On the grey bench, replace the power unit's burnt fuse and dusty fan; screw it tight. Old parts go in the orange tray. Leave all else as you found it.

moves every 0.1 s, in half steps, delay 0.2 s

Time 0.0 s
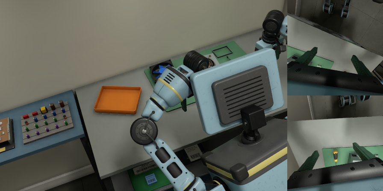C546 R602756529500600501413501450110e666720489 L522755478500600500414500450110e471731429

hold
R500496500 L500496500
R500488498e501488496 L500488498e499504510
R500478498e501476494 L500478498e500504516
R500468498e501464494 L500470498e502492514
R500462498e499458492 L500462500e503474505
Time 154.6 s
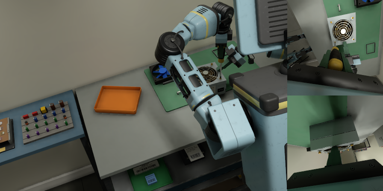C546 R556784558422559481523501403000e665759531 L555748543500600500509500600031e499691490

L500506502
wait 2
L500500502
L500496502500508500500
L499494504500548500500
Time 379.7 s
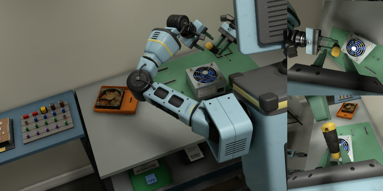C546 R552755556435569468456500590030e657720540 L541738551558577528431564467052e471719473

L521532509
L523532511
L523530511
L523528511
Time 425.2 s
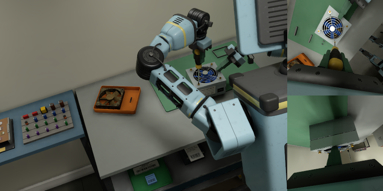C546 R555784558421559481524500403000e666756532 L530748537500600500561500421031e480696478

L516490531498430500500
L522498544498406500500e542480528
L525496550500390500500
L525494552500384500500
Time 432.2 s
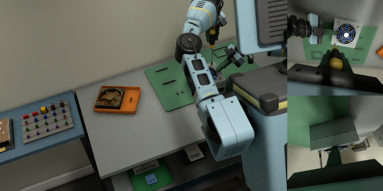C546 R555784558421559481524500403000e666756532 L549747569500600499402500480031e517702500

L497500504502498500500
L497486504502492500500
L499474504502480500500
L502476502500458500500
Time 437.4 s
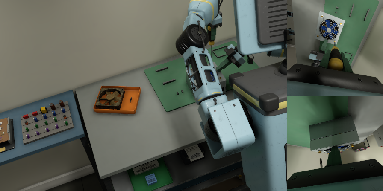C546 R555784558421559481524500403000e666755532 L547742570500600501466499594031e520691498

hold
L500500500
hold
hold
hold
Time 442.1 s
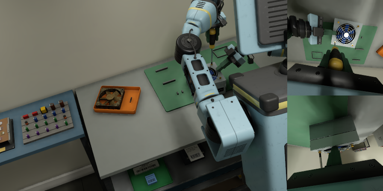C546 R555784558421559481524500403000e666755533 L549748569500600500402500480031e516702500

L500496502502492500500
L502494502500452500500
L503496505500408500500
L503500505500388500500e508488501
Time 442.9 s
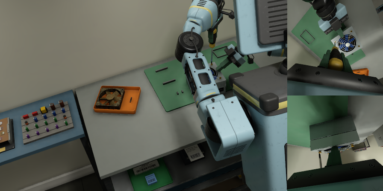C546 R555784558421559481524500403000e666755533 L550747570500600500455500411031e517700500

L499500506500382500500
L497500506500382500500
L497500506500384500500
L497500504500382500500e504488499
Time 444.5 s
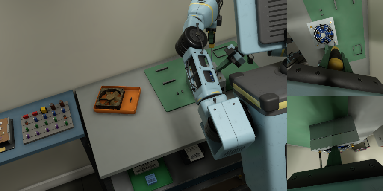C546 R555784558421559481524500403000e666754532 L547747570500600500496500600031e520693498

L500510500500484500500
L499508504500544500500
L499506506500592500500
L499506506502616500500
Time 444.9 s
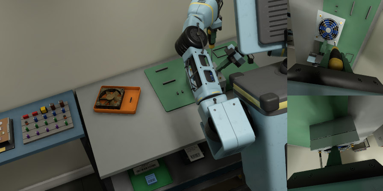C546 R555784558421559481524500403000e666754532 L548747570500600500472500596031e520693498

L501506506502620500500
L501506506500620500500
L503506507500622500500e506508503
L503506505502620500500
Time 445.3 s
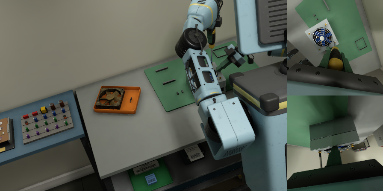C546 R555784558421559481524500403000e666754532 L548748571500600500552500586031e519695499

L504506503502618500500
L501506504500620500500
L501506504500620500500
L502506500502622500500
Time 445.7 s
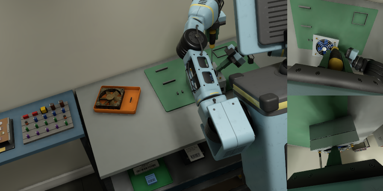C546 R555784558421559481524500403000e666755533 L549748571500600500600500503031e520698500

L502506500502620500500
L500506500500620500500
L500506500500620500500
L500506498502620500500
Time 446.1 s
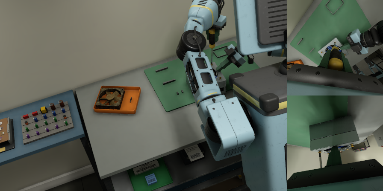C546 R555784558421559481524500403000e666755533 L549748571500600500573500432031e519699500

L500506498502620500500e492502499
L498506500500620500500
L498506500500620500500
L496506499502618500500
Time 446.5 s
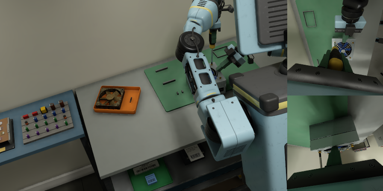C546 R555784558422559481524500403000e666755533 L550748570500600500493500400031e518700500

L496506499502618500500
L496506501502620500500
L496506501502612500500
L496506501500570500500
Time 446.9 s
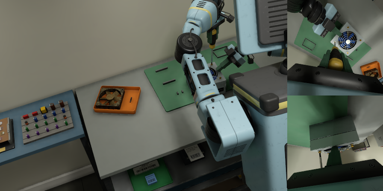C546 R555784558421559481524500403000e666755533 L549748569500600500418500442031e517702500

L497506504500526500500
hold
L500506502
hold
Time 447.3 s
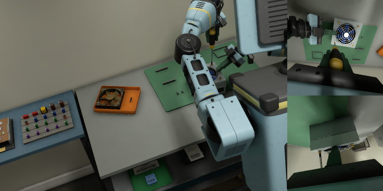C546 R555784558421559481524500403000e666755533 L549748569500600500402500481031e516703500

hold
L500500502
L500496502500492500500
L502496502500450500500
L503496505500406500500
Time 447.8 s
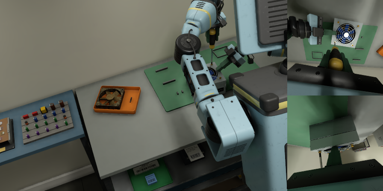C546 R555784558421559481524500403000e666755533 L549748569500600500402500480031e516702500

L503498505500388500500e510486501
L503500505498384500500
L501500504498382500500
L501502504498382500500
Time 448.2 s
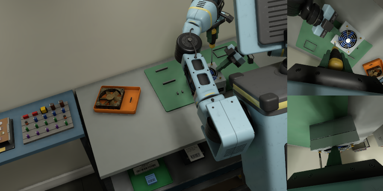C546 R555784558421559481524500403000e666754533 L549747569500600500428500430031e517701500

L499500506500382500500
L499500506500382500500
L499500506500382500500
L497500506498382500500
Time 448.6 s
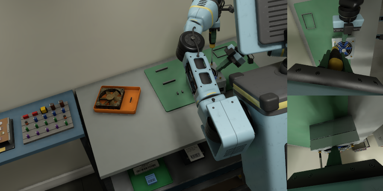C546 R555784558421559481524500403000e666754533 L550747570500600500508500400031e519700500

L497500504498382500500
L495502503500382500500e502488498
L495500503500382500500
L493498503500382500500
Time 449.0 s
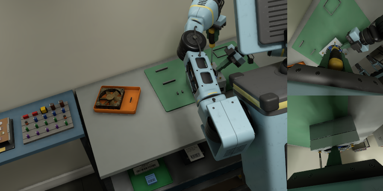C546 R555784558421559481524500403000e666754533 L549747571500600500582500443031e520699500

L496504501498382500500
L496502499498384500500
L496500499498382500500
L496500499498384500500e501486496
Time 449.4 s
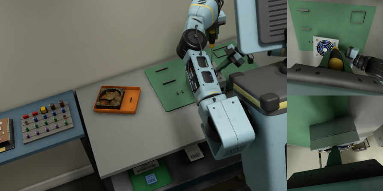C546 R555784558421559481524500403000e666754532 L548747571500600500596500528031e520697500

L498500498500382500500
L499500496498382502500
L498498498498382500500
L500502498498390500500
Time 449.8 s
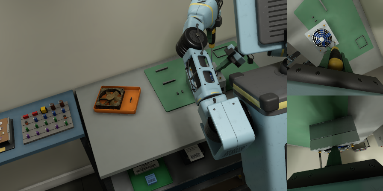C546 R555784558421559481524500403000e666755533 L548747570500600500539500592031e520695499

L498506500500432500500
L500510500500484500500
L499508504500544500500
L499506506500594500500
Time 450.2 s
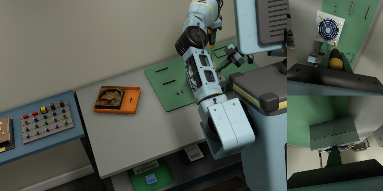C546 R555784558421559481524500403000e666754533 L548747570500600500468500595031e520693498

L499506506500614500500
L499506506500620500500
L501506506500620500500
L501506504502620500500
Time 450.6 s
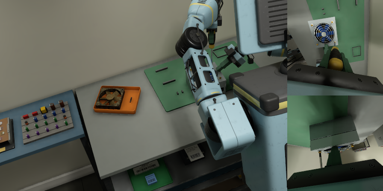C546 R555784558421559481524500403000e666754533 L548748570500600500521500598031e520695499

L503506505502620500500e498508502
L501506504500620500500
L503506505500620500500
L504506503500620500500
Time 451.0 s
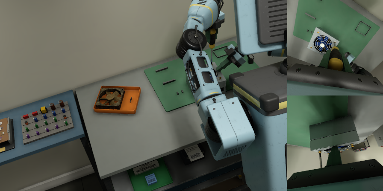C546 R555784558421559481524500403000e666755533 L548748571500600500589500545031e520697500

L502506500502620500500
L502506500502620500500
L500506500500620500500e494504497
L500506500500620500500
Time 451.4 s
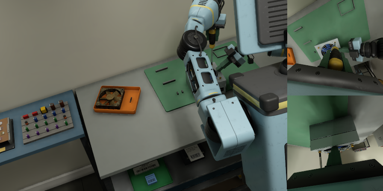C546 R555784558421559481524500403000e666755533 L549748571500600500586500449031e519699500

L500506500500620500500
L500506498502620500500
L498506498502620500500
L498506500502620500500
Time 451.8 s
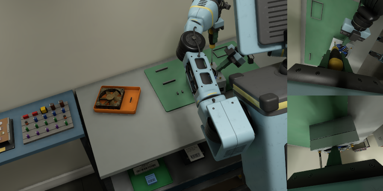C546 R555784558421559481524500403000e666755533 L550748570500600500515500401031e518700500

L496506499500620500500
L496506499500618500500
L496506501502620500500
L496506501502612500500e494500499
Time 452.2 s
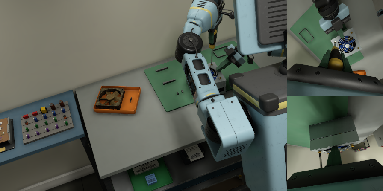C546 R555784558421559481524500403000e666755533 L550748569500600500442500419031e517702500

L496506501500570500500
L498506502500526500500
hold
hold
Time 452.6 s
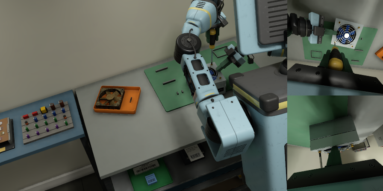C546 R555784558422559481524500403000e666755533 L549748569500600500402500478031e516702500

L499500504
L499496504500494500500
L502496502500452500500
L504496503500406500500
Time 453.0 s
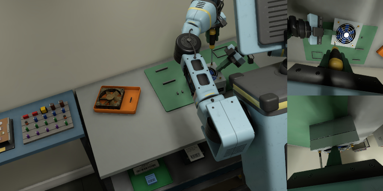C546 R555784558421559481524500403000e666755533 L549748569500600500402500480031e516702500

L504498503500388500500
L503500505500384500500
L501502506498382500500
L501500506498384500500
